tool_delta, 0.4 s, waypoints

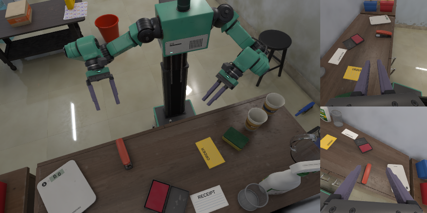R -239 609 442, 23 68 -70, -82 -26 -52, 69. L 162 683 496, -65 64 -42, -57 -4 82, 19. Camera 936, -5 82 57, 100 6 0

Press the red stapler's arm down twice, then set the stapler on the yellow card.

R441492576504495513497 L525486562511496492481
